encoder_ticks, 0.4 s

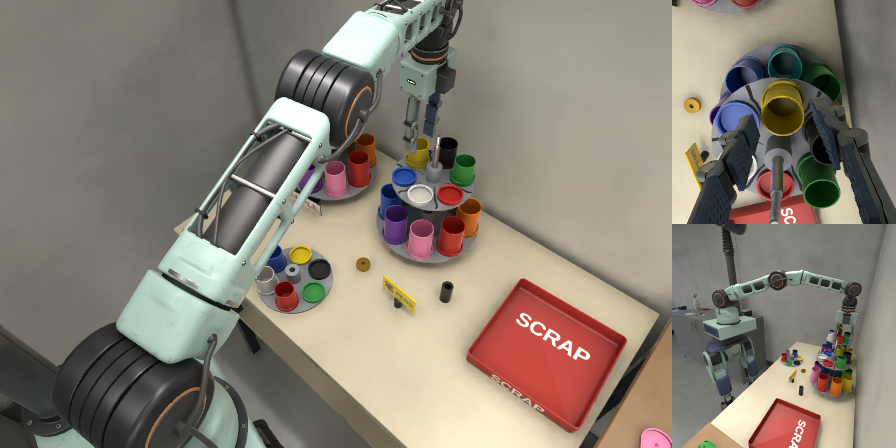R joints -22 68 7 35 -6 78 -76, 663 285 249, -1 0 -100, 98 20 -1, 53. Torso joints 445. Base. Camera 114 -249 905, 33 53 -78, 81 -58 -6
1796,2822,2126,2445,1975,2931,1188,53,445,0,0,2048

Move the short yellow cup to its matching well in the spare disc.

1796,2833,2125,2457,1975,2909,1195,40,445,0,0,2048
